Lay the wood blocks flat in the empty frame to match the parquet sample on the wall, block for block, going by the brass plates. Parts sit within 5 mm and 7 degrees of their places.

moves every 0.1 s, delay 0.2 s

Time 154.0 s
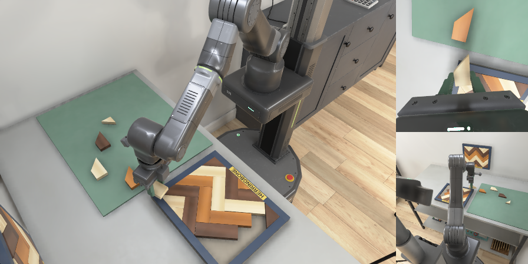C549 R471699365499600501551500586038e521588423

R550499456500488500500
R549500457499488500500
R546500458499488500500
R543501462500488499500
R532503472500488499500
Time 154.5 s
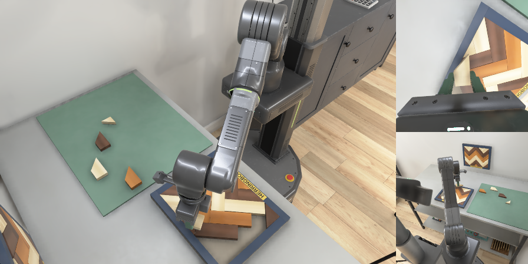C549 R497699341499600500530500595038e536593411

R521505483499489500500
R510508492499492500500
R503510498499495500500
R499509501
R499506502500499500500
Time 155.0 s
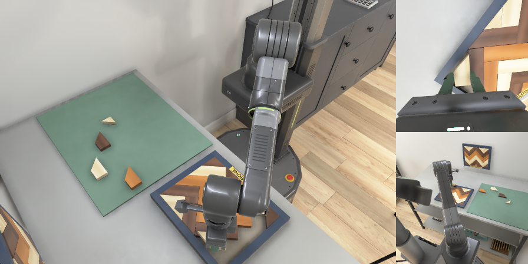C549 R510703329500600500511500599038e544600404

R500503502
hold
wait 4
R499498502
hold
hold
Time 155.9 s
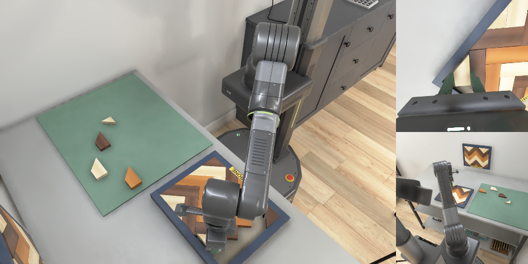C549 R509705329500600500510500600038e544602403

hold
R500503502
R499506502
R497507504
R496506505
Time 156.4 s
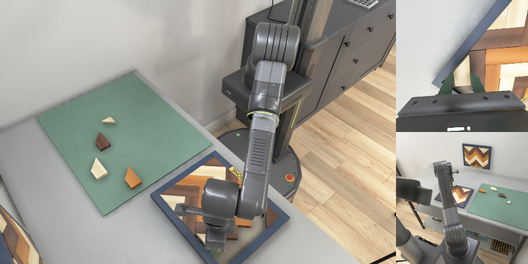C549 R509706329500600500510500600038e544602403

hold
R499501503500500500510
R500500502500500500506
hold
hold
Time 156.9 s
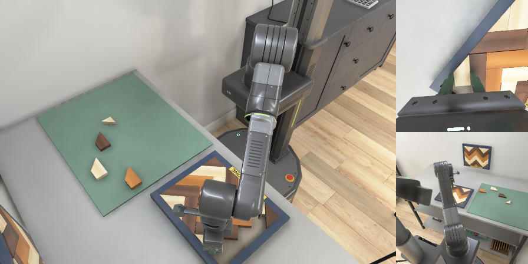C549 R508709330500600499510501599038e543602403

hold
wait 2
R501493501
R500487503
R494483509
R486483518
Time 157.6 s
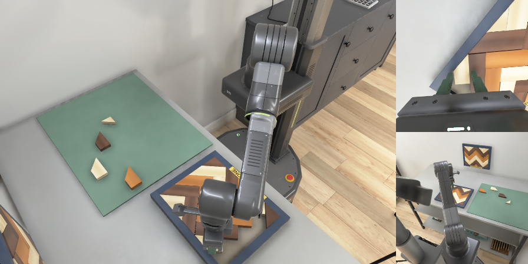C549 R508707330500600500510500600044e543602403

R476486531
R468489542
R463493550
R460497553
R459499553
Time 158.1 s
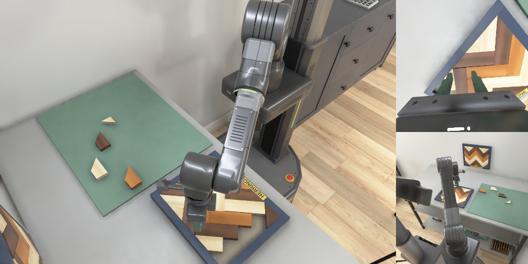C549 R496700345500600499510501600044e538592411

R460499553
R460499554
R459499554
R459499553
R460499553
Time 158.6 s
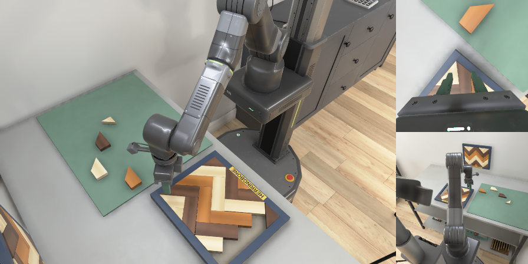C549 R474700374500600499510501600044e526583425

R460499553
R459499553
R460499553
R460499553
R460499553
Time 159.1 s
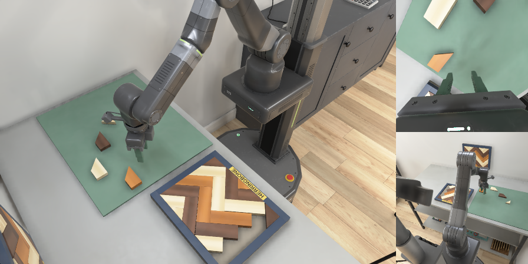C549 R454700400500600499510501600044e513580438

R460500553
R460500553
R460499552
R462499549
R466501545
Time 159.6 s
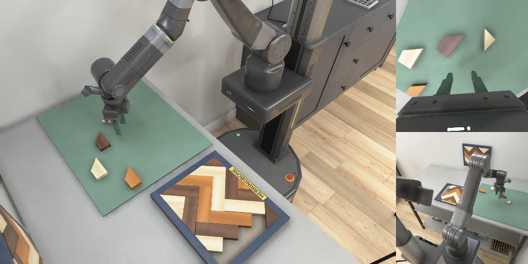C549 R430700432500600499510501600044e499581452

R474503534
R483505523
R493506511
R499507503
R501505499
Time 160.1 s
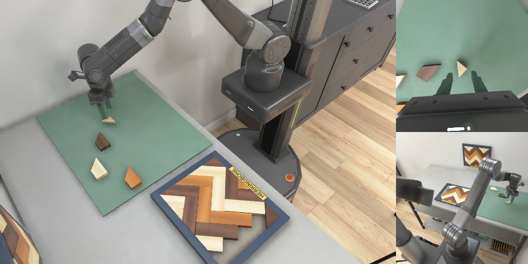C549 R416702451500600499510501599044e489586463

hold
hold
R502499500
R502501500
R502509499501500500500
R502517499
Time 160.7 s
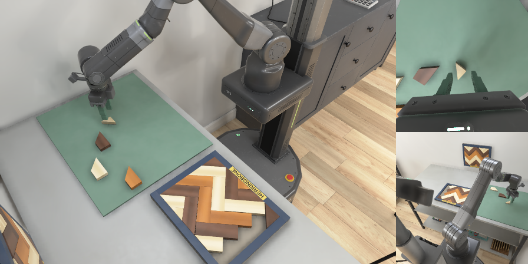C549 R415704451500600500510500600044e488588463

R502516499
R502510500
hold
R501500500
R501499500500500500473
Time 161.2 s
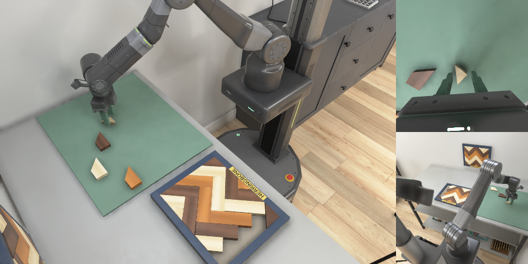C549 R416711451500600500510499600044e485591461

hold
hold
hold
hold
hold
hold
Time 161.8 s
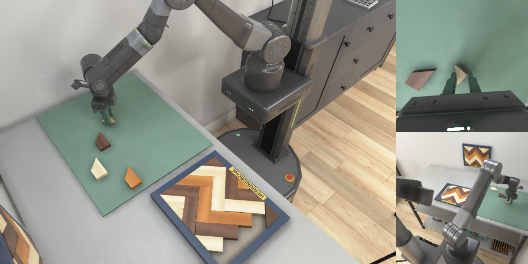C549 R416711451500600500510499600027e485591461

hold
hold
hold
R502500499
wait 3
R501490500
R502481498
R507476492500501501500
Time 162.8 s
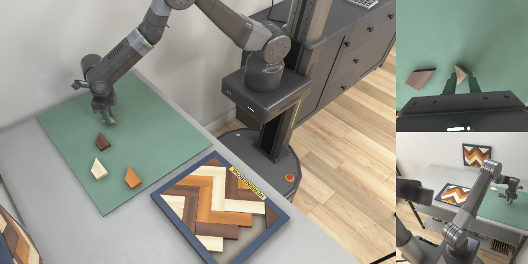C549 R416711451500600501510499600026e485591461

R514478484500502500500
R523482471500505500500
R532487460500507500500
R538492452500507500500
R540497449500508500500
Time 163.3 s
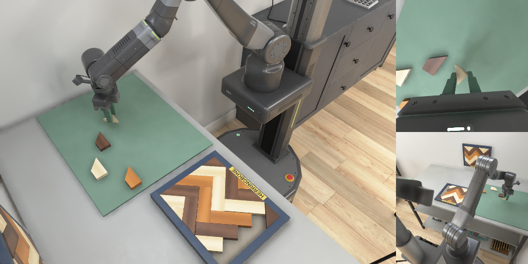C549 R423700441500600500515500599026e493584459

R540500449500508500500
R540500450499508500500
R540499450499508500500
R540499449500508499500
R540500449500508499500
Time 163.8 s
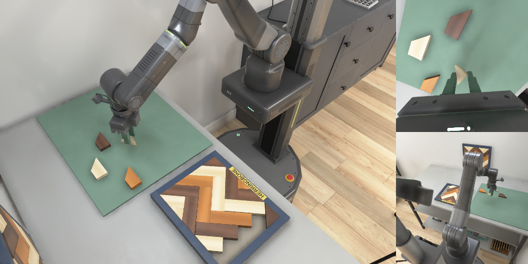C549 R442699416500600501528499596026e506580446

R540500449499509500500
R540499450499509500500
R539499450499508500500
R539500450500508500500
R539500450500508500500
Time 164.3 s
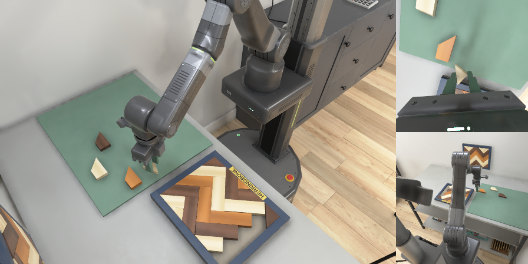C549 R466699385500600501545499589026e518580432

R539500449499508500500
R540499450499508500500
R540499450500508500500
R539499450500508500500
R539500450499508500500
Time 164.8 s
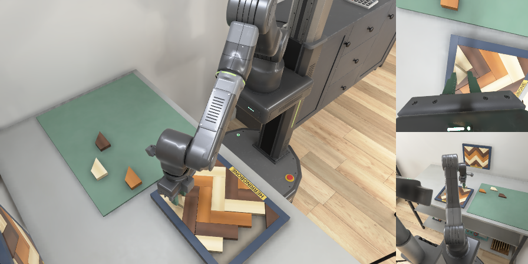C549 R487699357500600501558499581026e531586419

R539500451499508500500
R537500453499509499500
R533501457499509499500
R525503468499508500500
R517506480499507500500
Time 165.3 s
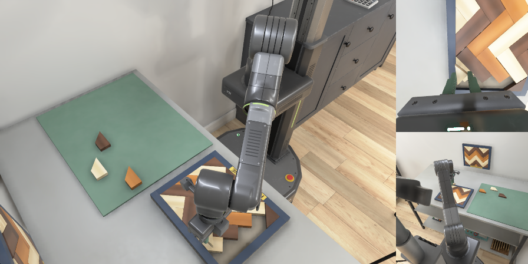C549 R507700329500600501571499571026e542598405

R508508491500505500500
R503510498500503500500
R500509501
R500506502
R500503502
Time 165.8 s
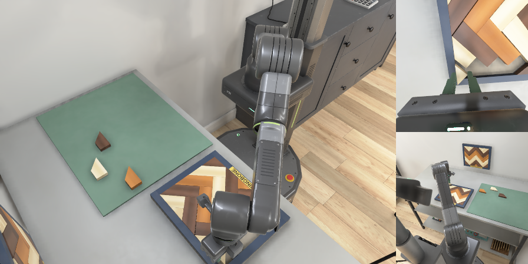C549 R514704321500600501577499564026e546608399

hold
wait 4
R499498502
hold
R499499502
hold
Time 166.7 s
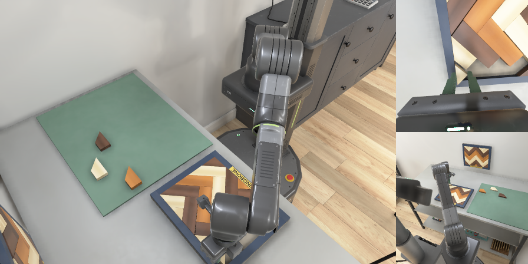C549 R513706321500600501577499564026e546608399

hold
R499498502499501500500
hold
R499501501
R500505501
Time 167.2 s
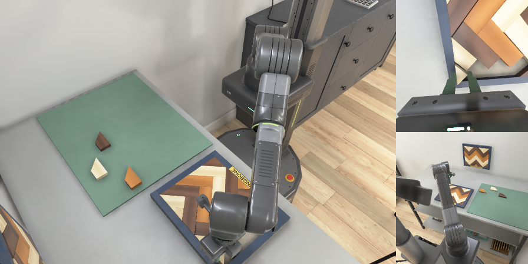C549 R513706322500600500578500563026e546608399

R499506501
R498506501
hold
R500501501499500500510
R500500501499500500506
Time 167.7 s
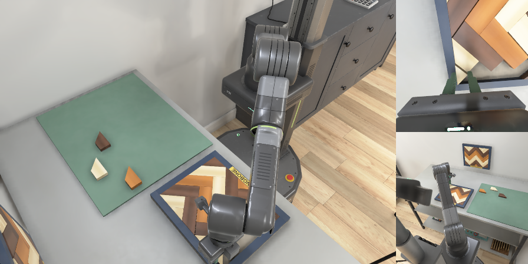C549 R512709322500600500578500563026e545609399

hold
hold
hold
hold
hold
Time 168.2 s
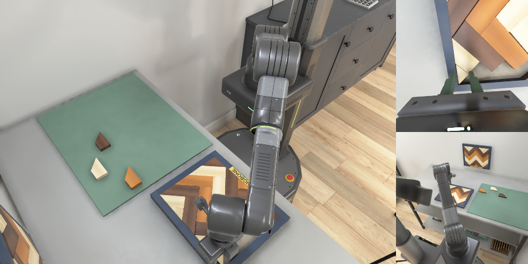C549 R512709322500600499578500563032e545609398

hold
R501493501
R499487502500500500523
R493483508
R485482517
R473484530
R462489540
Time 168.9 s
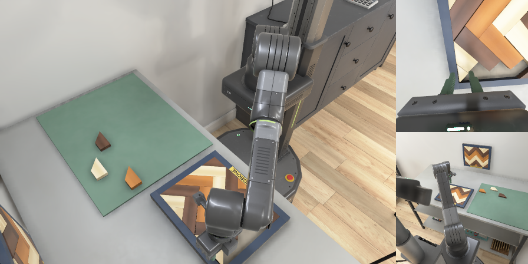C549 R511705323500600500578500563032e545606400

R455494546
R454497549
R453499550
R452499550
R452499550
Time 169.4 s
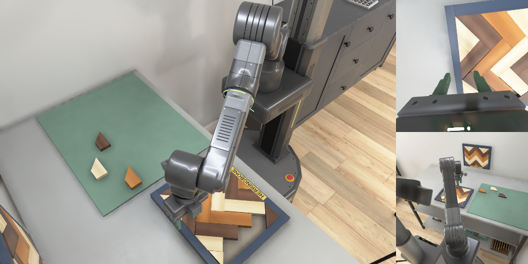C549 R491700344500600499578500563055e534594411

R453499550
R453499550
R452499550
R452499549
R453499549
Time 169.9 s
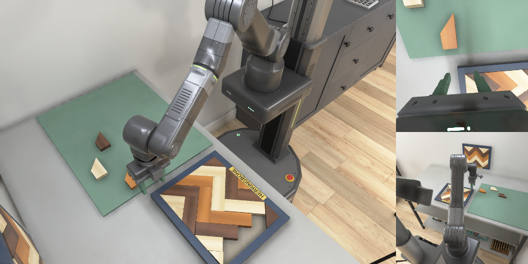C549 R463700373500600499578500563055e519588424

R453500550
R453500550
R453499549
R453499548
R455500547
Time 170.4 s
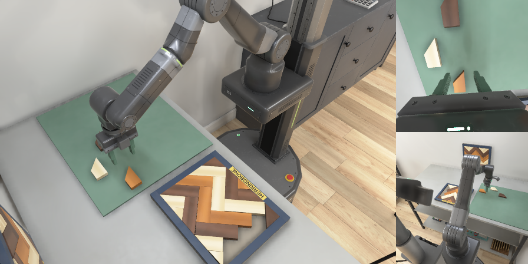C549 R437700400501600499578500563055e504588437

R459501543
R470502532
R481505521
R491507510
R498507503
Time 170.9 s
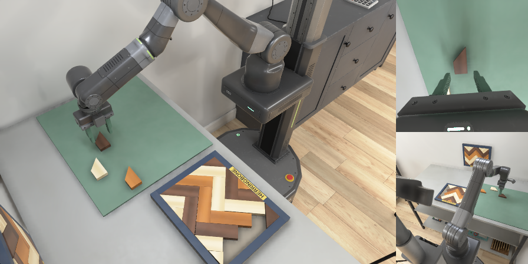C549 R416701422501600499578500563055e491593448

R501505500
hold
hold
hold
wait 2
R502499499
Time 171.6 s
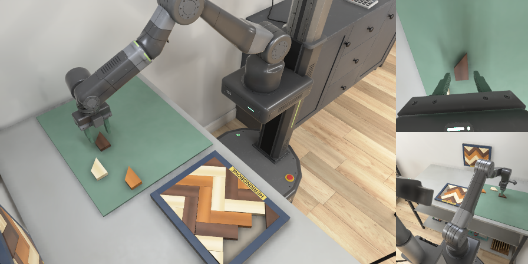C549 R414704423500600499578500563055e488595448

hold
hold
hold
R501509499
R500518499
R500517499
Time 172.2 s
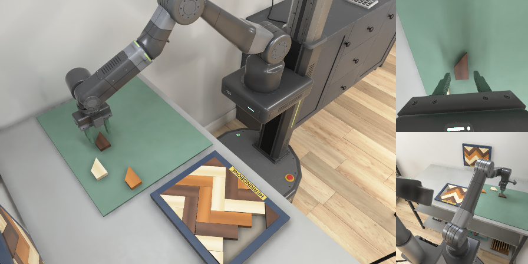C549 R414704423500600499578500563055e488595448

R501509500
R502503500
R501500500
hold
R501499500500500500474
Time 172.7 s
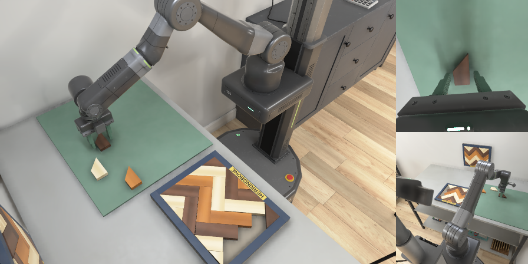C549 R414711423500600500578500563055e486599447

hold
hold
hold
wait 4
R500490501
R502480500
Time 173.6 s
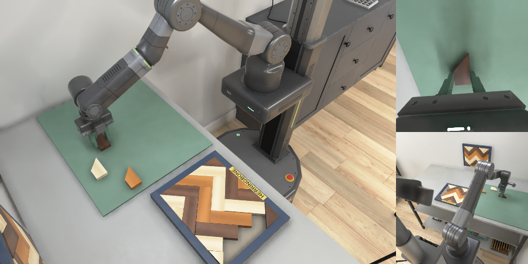C549 R414711423500600500578500563038e486599447

R508476494500496501500
R516479487500491500500
R528482476501484500500
R538487468501479500500
R545493461500475500500
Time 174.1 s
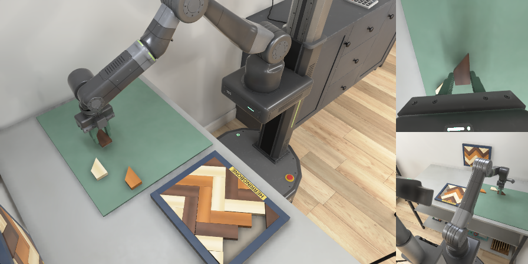C549 R419701419500600500571500570038e491593447

R547497459499474500500
R548499459500473500500
R548499459500473500500
R547499459500473499500
R547499459500473499500
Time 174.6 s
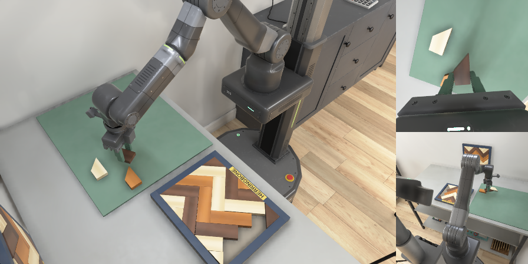C549 R443699397499600500530500595038e505586437

R548499459500473500500
R548499459499473500500
R547499459499473500500
R547500460500474499500
R547500460500474499500
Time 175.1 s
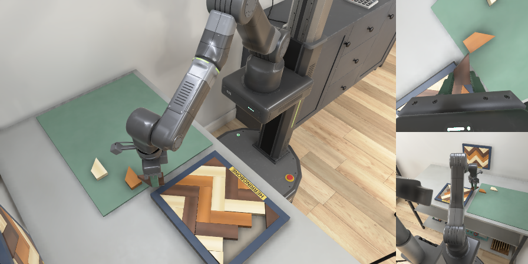C549 R469699374500600500479500598038e520584427

R547499459500473500500
R547499459499473500500
R547499459499473500500
R547499460500473500500
R547499460500473500500
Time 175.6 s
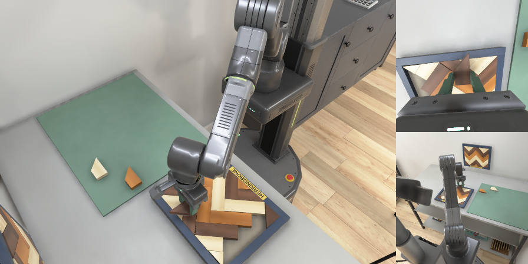C549 R494699351500600500434500575038e534588416

R545500462500473499500
R540500466499473499500
R530503474499475500500
R520506484499477500500
R510508493500482500500
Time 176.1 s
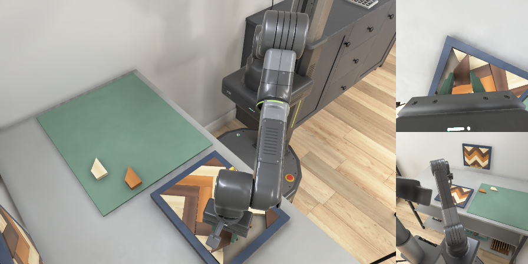C549 R517700330500600500406500533038e548596406

R503509499500489500500
R500509501499495500500
R499507501
R500503501500500500500
hold
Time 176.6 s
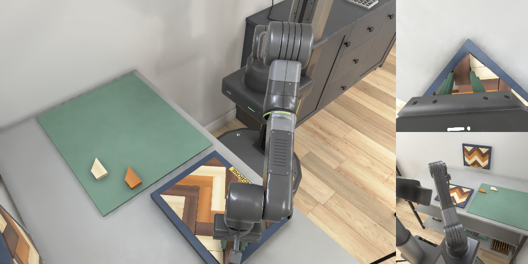C549 R521705326500600500401500510038e550600402

hold
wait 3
R499499503
hold
R499498502
hold
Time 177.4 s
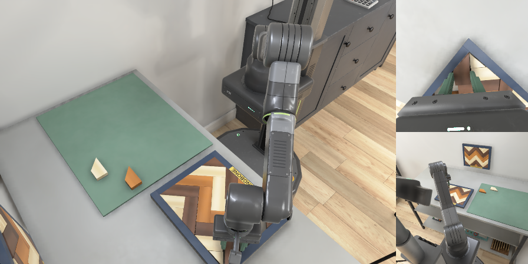C549 R521705326500600500401500510038e550601402

hold
R500500501
R500501502
R500503502
R499505501
R498506501
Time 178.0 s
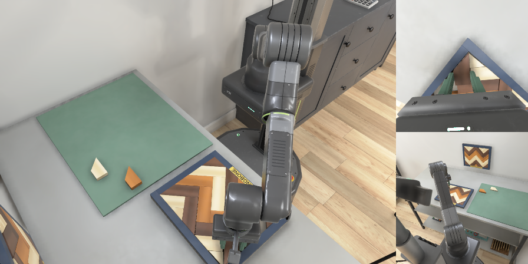C549 R521706327500600500401500510038e550601402

R497505501
R498503501
hold
hold
hold
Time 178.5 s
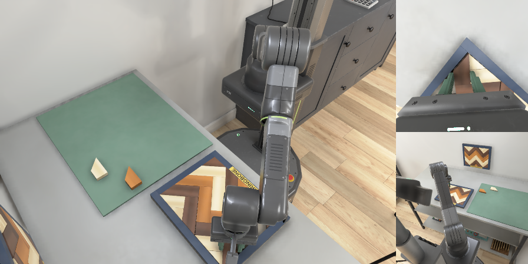C549 R520709327500600500401500510038e549603401

R500499501500500500510
R500499501500500500506
hold
hold
hold
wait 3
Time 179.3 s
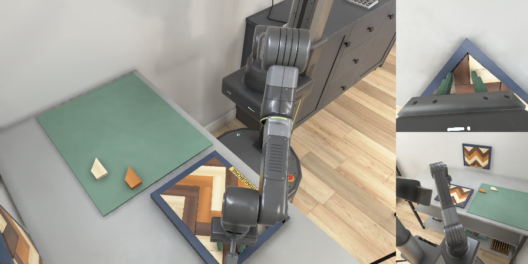C549 R520709327500600500401500510044e549603401

R501493501
R499487502500501500511
R492483507500506500500
R483483514500513500500
R470485524500523500500
R459489533500532500500
R451494539500538500500
